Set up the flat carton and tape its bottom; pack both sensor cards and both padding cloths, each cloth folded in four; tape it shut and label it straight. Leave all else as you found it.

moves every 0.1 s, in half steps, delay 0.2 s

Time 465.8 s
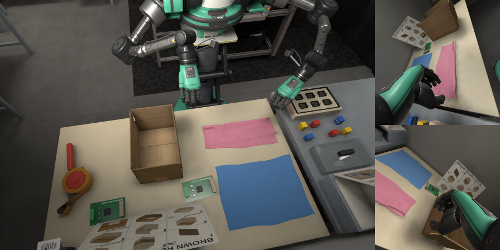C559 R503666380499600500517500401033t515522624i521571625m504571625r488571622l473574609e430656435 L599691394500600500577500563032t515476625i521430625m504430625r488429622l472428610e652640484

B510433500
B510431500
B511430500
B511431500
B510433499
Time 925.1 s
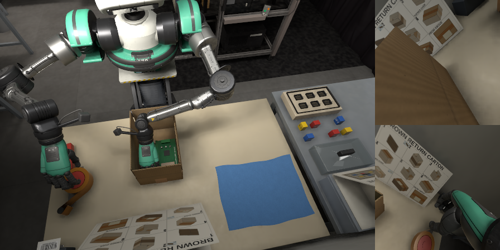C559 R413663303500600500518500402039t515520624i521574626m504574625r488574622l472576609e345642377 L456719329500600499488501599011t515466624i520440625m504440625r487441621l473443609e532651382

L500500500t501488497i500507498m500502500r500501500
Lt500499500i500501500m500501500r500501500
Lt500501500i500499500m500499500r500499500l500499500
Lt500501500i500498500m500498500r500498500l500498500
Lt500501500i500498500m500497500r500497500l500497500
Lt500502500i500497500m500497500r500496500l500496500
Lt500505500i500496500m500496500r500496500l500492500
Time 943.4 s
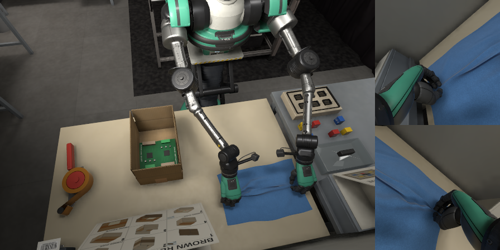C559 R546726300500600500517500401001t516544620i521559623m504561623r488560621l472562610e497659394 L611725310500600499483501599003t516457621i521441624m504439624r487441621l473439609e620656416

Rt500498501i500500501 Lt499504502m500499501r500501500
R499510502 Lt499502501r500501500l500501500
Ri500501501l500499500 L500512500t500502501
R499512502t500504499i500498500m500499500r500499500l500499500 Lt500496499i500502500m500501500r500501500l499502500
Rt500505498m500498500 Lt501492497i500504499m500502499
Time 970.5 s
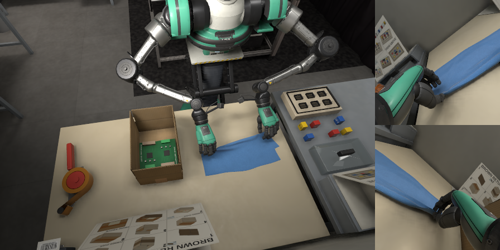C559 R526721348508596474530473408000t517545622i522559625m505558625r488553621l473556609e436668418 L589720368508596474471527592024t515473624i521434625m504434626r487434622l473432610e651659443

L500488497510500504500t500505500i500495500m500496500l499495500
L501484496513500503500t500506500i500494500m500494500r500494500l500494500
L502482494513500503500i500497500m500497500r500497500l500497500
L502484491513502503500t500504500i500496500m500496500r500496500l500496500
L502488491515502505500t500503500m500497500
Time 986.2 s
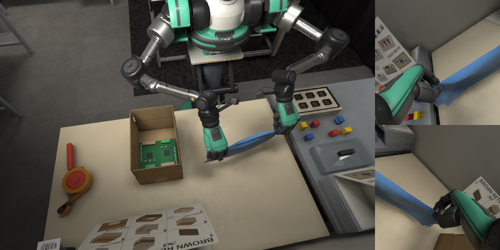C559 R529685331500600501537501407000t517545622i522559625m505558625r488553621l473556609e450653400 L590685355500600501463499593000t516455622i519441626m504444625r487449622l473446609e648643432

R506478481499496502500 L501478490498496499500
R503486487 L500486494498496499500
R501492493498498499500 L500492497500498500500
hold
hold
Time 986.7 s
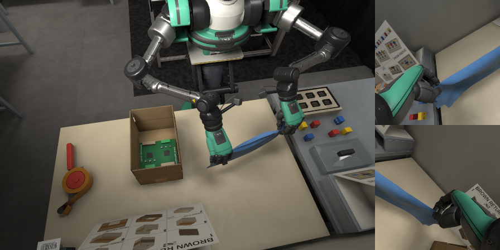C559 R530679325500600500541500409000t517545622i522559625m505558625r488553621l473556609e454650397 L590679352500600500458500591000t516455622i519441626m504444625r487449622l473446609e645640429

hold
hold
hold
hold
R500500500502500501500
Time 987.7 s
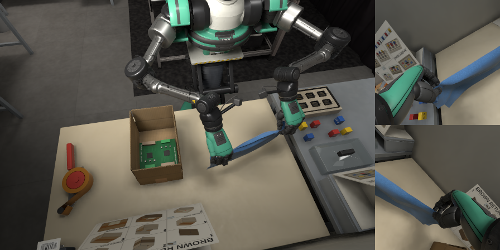C559 R530679324500600500542500409000t517545622i522559625m505558625r488553621l473556609e454650397 L590678352500600501458499591000t516455622i519441626m504444625r487449622l473446609e645640429

R506500487500504500500 L511500478500504500500
R511504478500506500500 L516502466500506500500
R514508472500506500500 L520504459497506500500
R512512471499506502500 L518506455497506500500
R511514472499506502500 L517508456500508500500
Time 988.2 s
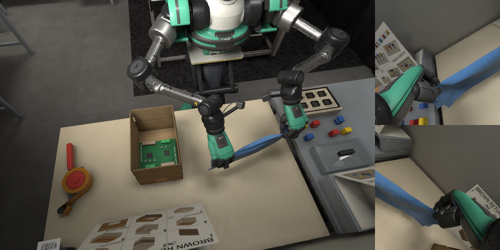C559 R532679321500600501539501408000t517545622i522559625m505558625r488553621l473556609e457650396 L592679347500600501461499592000t516455622i519441626m504444625r487449622l473446609e644640428

R510518474500508500500 L516516461500508500500
R508526475500508500500 L517524462498506499500
R507534480499506502500 L513534466497506500500e492506493
R505540485497506500500 L510540474497506500500
R502544494e503512503 L506542484
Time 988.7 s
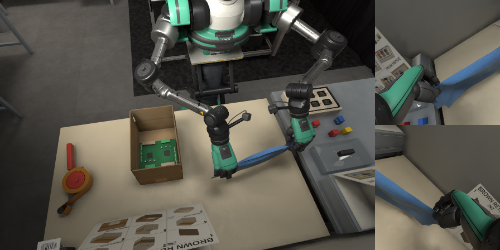C559 R534684314500600501534501406000t517545622i522559625m505558625r488553621l473556609e464651393 L596683336500600500466500594000t516455622i519441626m504444625r487449622l473446609e642642426

R500544500498504499500e495514506 L502542494498504499500
R495540515494502498500e480518511 L498536511494502498500
R492536530490502496500 L495534530490502496500
R491530540487500497500 L493528542487500497500
R490530545487500497500 L489530546487500497500
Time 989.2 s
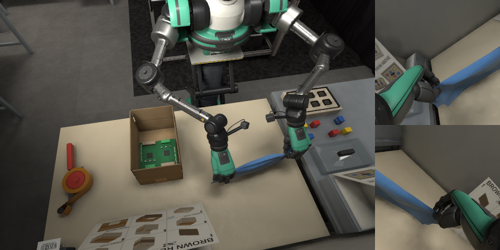C559 R535696314501600498531497405000t517545622i522559625m505558625r488553621l473556609e464655394 L597694334501600498469503595000t516455622i519441626m504444625r487449622l473446609e641645426

R490528545488500495500 L489528543487500497500
R489528543490500496500 L489528543488500495500
R489530540490500496500 L487526542490500496500
R489530540490500496500 L487526542490500496500
R487528542490500496500 L489528540490500496500
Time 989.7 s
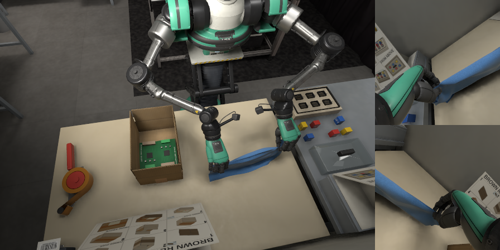C559 R532703325504599486530486406000t517545622i522559625m505558625r488553621l473556609e452661402 L595701345505599486470515594000t516455622i519441626m504444625r487449622l473446609e647649433

R487526542491500498500 L489528540491500498500
R489528540491498498500 L489526540491500498500e508510515
R489530540493498496500 L489528540493500496500
R487532539494500498500 L487528539494500498500
R487530536496500499500e479504521 L488530538496500499500
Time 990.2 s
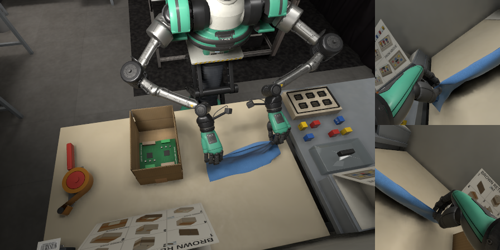C559 R530710335507597478530477408000t517545622i522559625m505558625r488553621l473556609e444665409 L592708355507597477470524592000t516455622i519441626m504444625r487449622l473446609e650653438

R491530532497500500500 L490528533
R492526527 L492526527498500499500
R493522520 L493520520
R494514513498500499500 L495514515
R498508509
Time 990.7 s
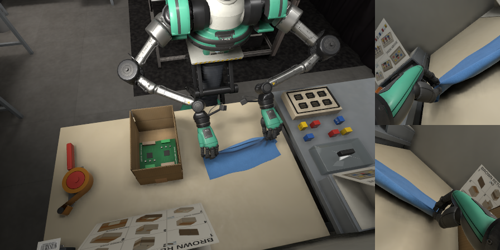C559 R527718344508596475530474408000t517545622i522559625m505558625r488553621l473556609e439667415 L590715363509596474470527592000t516455622i519441626m504444625r487449622l473446609e651657441

L500502503
hold
hold
L500498500502502501500t504473485i501521491m501508496r500498500l499499500
L501494498504504501500t502486494i501514495m500505498r500496500l499497500
L502480494513510503500t499508501i500499499m500495500r500492499l498490500
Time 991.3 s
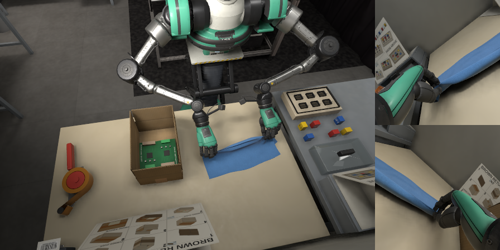C559 R527719345508596474529473408000t517545622i522559625m505558625r488553621l473556609e438668416 L589716365508596474471527592000t516455622i519441626m504444625r487449622l473446609e651658442

L504468490517518504500t497521502i498489499m500486500r500483500l500484500
L503466487516524503500t498528502i499482500m500483500r500480500l500483500
L505476488511530502500t499522501i500484500m500486500l500488500
L506480487509532502500t500509500i500493500l501493500
L507482485507532501500t500501500m500498500e515470510
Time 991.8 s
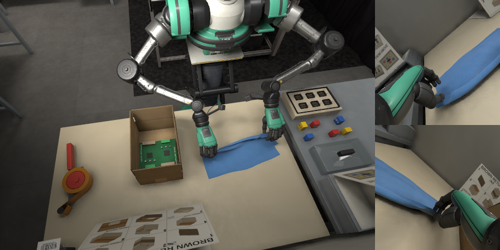C559 R527719345508596474529473408000t517545622i522559625m505558625r488553621l473556609e438668416 L589711363504599485484516597034t515477624i521429625m504429625r487429622l472429609e653653443

L507484485508532499500t500498500i500501500
L509486484508532499500l500499500
L506490484507532501500
R500500500 L506492484507532501500
L506496484506534500500
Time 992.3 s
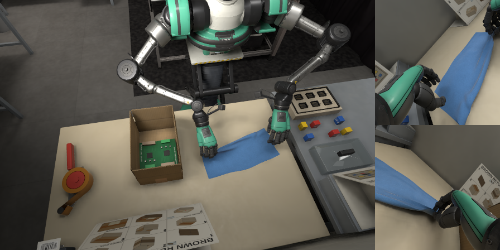C559 R527719345508596474529473408000t517545622i522559625m505558625r488553621l473556609e438668416 L591707359500600491513508599041t515481624i521425625m504426625r487425622l473424609e656647445

L504498483503534500500
L504500483501534498500
L506498484501532498500
L506500484501532498500
L506500484500534500500
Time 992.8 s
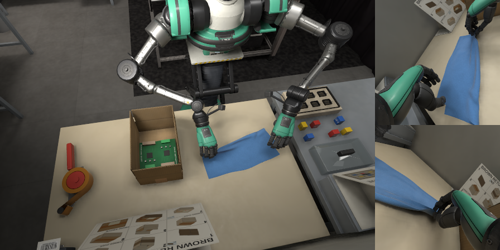C559 R527719345508596474529473408000t517545622i522559625m505558625r488553621l473556609e438668416 L592706355499600495542505591040t515481624i521426625m504426625r487425622l473423609e656644444

L506500481500534500500
L506502481501534498500
L506502481501532498500
L503504481501534498500e481504476
L503504481501534498500
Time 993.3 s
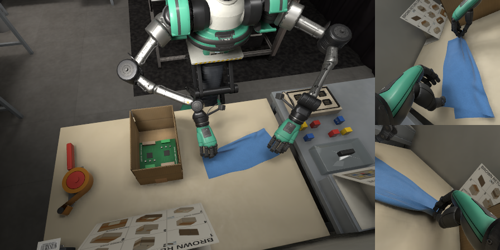C559 R527719345508596474529473408000t517545622i522559625m505558625r488553621l473556609e438668416 L593707350499600497567503574040t515481624i521426625m504426625r487425622l473423609e654644440

L504502480501534498500
L506506481501532498500
L504506480500532500500
L502508483500530500500
L502506486501526498500
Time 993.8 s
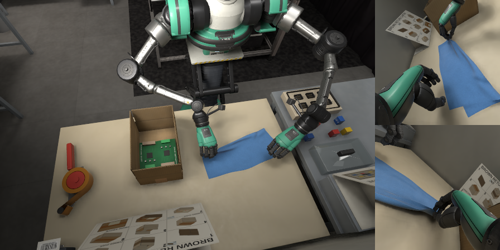C559 R527719345508596474529473408000t517545622i522559625m505558625r488553621l473556609e438668416 L595708345499600498586502551040t515481624i521426625m504426625r487425622l473423609e648647434

L502504489501520498500
L502504491500514500500
L501502496500508500500
hold
hold
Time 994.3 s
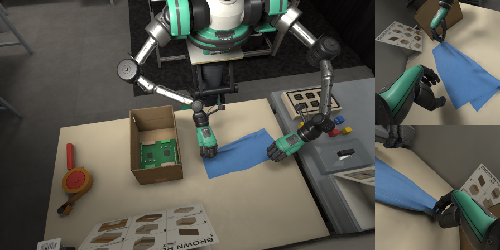C559 R527719345508596474529473408000t517545622i522559625m505558625r488553621l473556609e438668416 L595709342498600499594502534040t515481624i521426625m504426625r487425622l473423609e641650427

hold
L500506506500496500500
L501514511500494500500
L501524517500490500500
L500530518500488500500
L498536517501488498500
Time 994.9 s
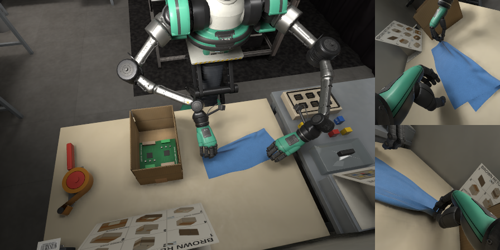C559 R527719345508596474529473408000t517545622i522559625m505558625r488553621l473556609e438668416 L595711343499600499594502535040t515481624i521426625m504426625r487425622l473423609e642650428

L499534513501490498500e509506511
L499532507500494500500e505506504
L502528504e500508503
L500522503
L499514502
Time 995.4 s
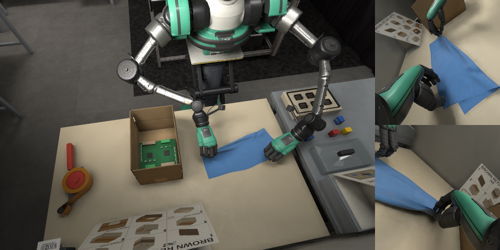C559 R527719345508596474529473408000t517545622i522559625m505558625r488553621l473556609e438668416 L595719346499600500590501544040t515481624i521426625m504426625r487425622l473423609e644653431

L499510502
L500502500
hold
hold
hold
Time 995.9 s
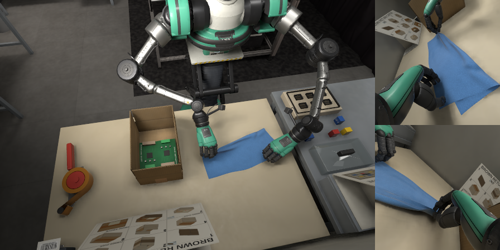C559 R527719345508596474529473408000t517545622i522560625m505558625r488553621l473556609e438668416 L595723347499600499590501544040t515481624i521426625m504426625r487425622l473423609e644654431

L500502500
L500508500
L500514500
L499516502
L499516502
Lr500502500l500501500
L502514501t501494499i500502500r500505500l500505500
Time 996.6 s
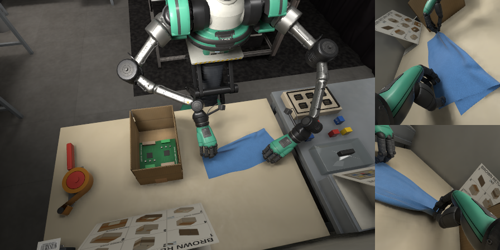C559 R527719345508596474529473408000t517545622i522560625m505558625r488553621l473556609e438668416 L595724346499600499590501544040t515481624i521426625m504426625r487425622l473423609e643655431

L502512501t501489499i500504500m500502500
Lt501486498i500506499
Lm500502500r500502500l500502500
Lt500497500i500503500m500502500r500503500l500503500
Lt500502501r500503500l500503500
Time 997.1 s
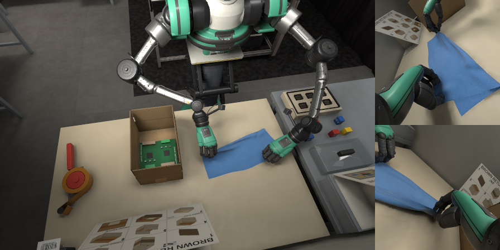C559 R526719345508596474529473408000t517545622i522560625m505558625r488553621l473556609e438668416 L595724346499600499590502544030t515473623i521429625m504428624r487430622l473428609e643655431

Lt500504501m500501501r500503500l500503500
Lt500504501m500501501
Lt500504501r500502500l500502500
Li501500501
Lt500503501
Lt500503501
Lt500504501i500499500r500497500l500497500
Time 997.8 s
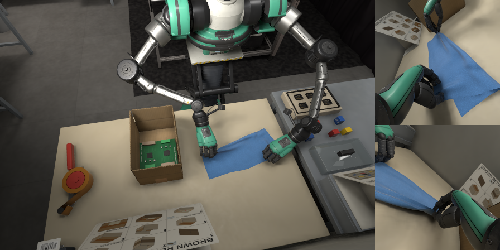C559 R526719345508596474529473408000t517545622i522560625m505558625r488553621l473556609e438668416 L594724346498600498590502544026t515472623i521431625m504430625r487435622l473433609e643655431

L505510504r500496500l500496500
Lr500495500l500495500
Lt500499500i500501500r500502500l500502500
Lt500494499i500504500m500502500r500504500l500504500
Lt501489497i500506499m500503499
Lt501487497i500507499m500504499r500502500
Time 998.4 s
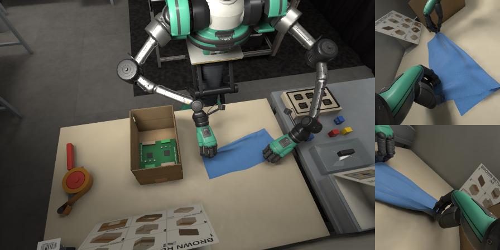C559 R526719345508596474529473408000t517545622i522560625m505558625r488553621l473556609e438668416 L595724346499600499590502544028t515473624i521431625m504430625r487431622l473429609e643655431

Lt501486496i500509498m500505499r500502500l499502500
L503510503
Lt501490497i500507498m500504499r500503500l500503500
Lt500496499i500504499m500502500r500503500l500503500
L502510501t501496499i500505499m500503500r500503500l500503500
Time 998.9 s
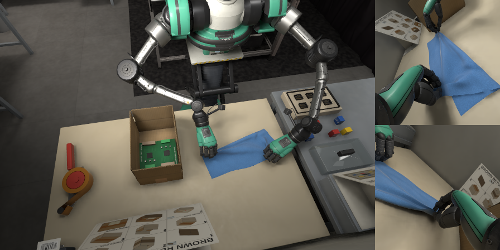C559 R526719345508596474529473408000t517545622i522560625m505558625r488553621l473556609e438668416 L595725346498600499590502544004t516457620i521439624m504436624r487436622l472434610e643655431

Lt500498499
Lt501492497i499507498m500503499r500502500l500502500
Lt501493497
Lt502485494i499510497m500505499
Li500509497r500501500l500501500
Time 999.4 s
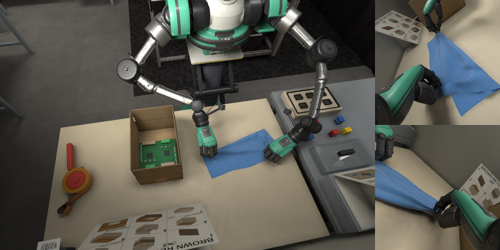C559 R526719345508596474529473408000t517545622i522560625m505558625r488553621l473556609e438668416 L595725346499600499590502544001t516456620i521441624m504439624r487440622l472438609e643655431

Lt503482491i500513496m500505499r500501500l500502500
L503510503m500504499r500502500l500503500
Lt504483491i499515495m500504499r500503500
Lt503485492m500504499r500503500l500502500
Lt504482490i499516494m500505499r500503500l500502500
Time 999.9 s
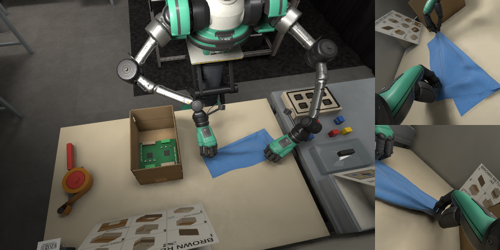C559 R527719345508596474529473408000t517545622i522560625m505558625r488553621l473556609e438668416 L595725346498600499590502544000t515449618i521443624m504445622r487442622l472441610e643655431

Lt504483491l500502500
Lt505480488i499518493m501505498r500502500l500502500
Lt505478487i499519492m501506497
L504510501l500501500
Lr500501500
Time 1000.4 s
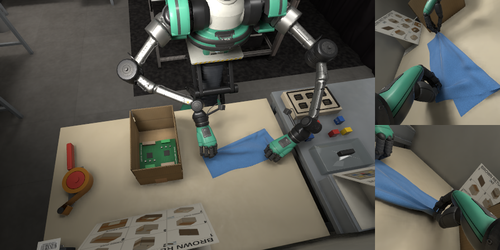C559 R526719345508596474529473408000t517545622i522560625m505558625r488553621l473556609e438668416 L594724346498600499590502544000t514449619i518443624m504446623r487446622l472444610e643655431

Li503521491l500501500
L504510501
Lt506477486
hold
hold
L500496500
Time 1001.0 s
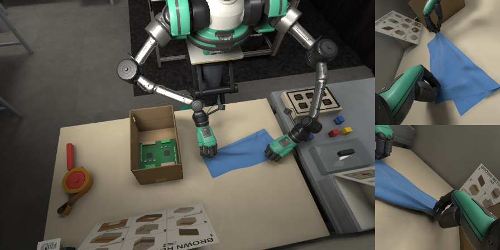C559 R526719345508596474529473408000t517545622i522560625m505558625r488553621l473556609e438668416 L595724346498600499590502544000t514448619i516442625m504446623r487447622l473445610e643655431

L500488503m500507497
L497476503501500498500
L495464506l500501500
L494458510t501511505i505501500m501499502r500503500l500503500
L495472509t501508506i505504501m501502502r500505500l500506500
Lt501507505r500503500l500504500
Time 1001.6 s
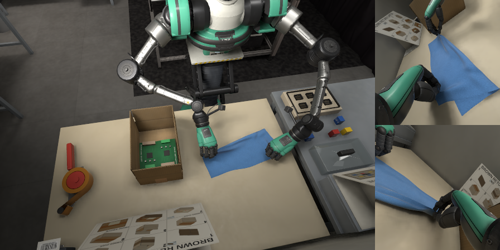C559 R527719345508596474529473408000t517545622i522560625m505558625r488553621l473556609e438668416 L594720347499600500590501544000t514448619i516442625m503447623r487447622l473446610e645653432

Lt500504502i501506499m500503500r500499500l500499499
Lt500497498m500501499l500496500
Lt500499499i500502499m500499500r500496500l499495500
L503498500t500501500m500499500r500498500l500497500
L504498498t500508501i500496500m500494500r500493500l500494500
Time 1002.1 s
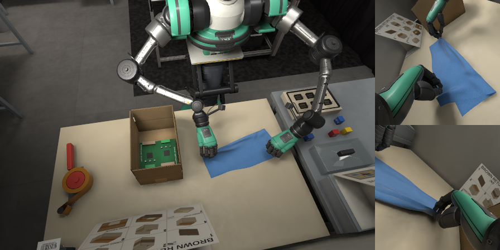C559 R527719345508596474529473408000t517545622i522560625m505558625r488553621l473556609e438668416 L594717348500600500590501544000t515456624i521446626m504449625r487450622l473448609e646652433

L505500497t500515501i500490500m500488500r501492499l500489500
Lt500518500i500485500m500484500r500487500l500485500
Lt500519500i500483500m500483500r500486500l498483500
Lm500488500l500487500
Lr500489500
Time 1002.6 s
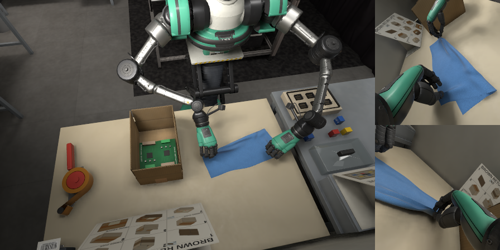C559 R527719345508596474529473408000t517545622i522560625m505558625r488553621l473556609e438668416 L594717348499600500590501544018t515469625i521436625m504437625r488440621l472435609e646652432

Lr500493500l501497500
Lm500499500
hold
hold
hold
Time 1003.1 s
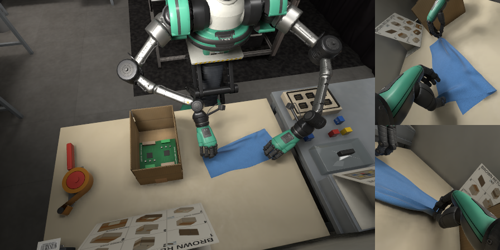C559 R527719345508596474529473408000t517545622i522560625m505558625r488553621l473556609e438668416 L594717348499600500590501544043t515482625i521425625m504424625r488424622l472422609e646652432

R502498501 L500502494500502500500t500502500i500498500m500498500r500498500l500498500
R506498502 L498508487500504500500i500497500
R510500504 L498514485500506500500t500505500i500495500m500495500r500495500l500495500
R512500505 L499518486500506500500
R513500506 L499520492
R513500506 L500520497
R510500506 L500516500
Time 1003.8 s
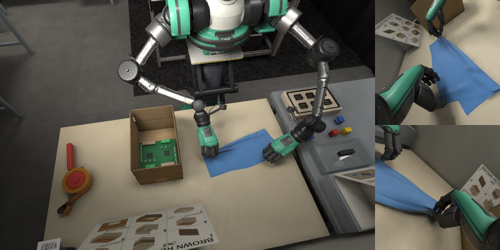C559 R528719345508596474529473408000t517545622i522560625m505558625r488553621l473556609e439669416 L594719345499600500591501540051t515486625i521420625m504420625r488419622l472417610e642654430

R509500505 L500512500
hold
hold
hold
hold
